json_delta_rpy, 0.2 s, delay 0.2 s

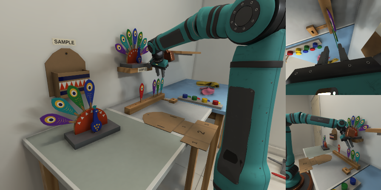R 589 -441 988, 10 -54 -84, 99 0 11, 30. Camera 98 458 1150, 55 -78 -29, -81 -59 4

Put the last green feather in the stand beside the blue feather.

{"arm": {"position": {"x": 0.5, "y": 0.2, "z": 0.6}, "rotation": {"roll": 0.1, "pitch": -0.3, "yaw": 0.0}}}
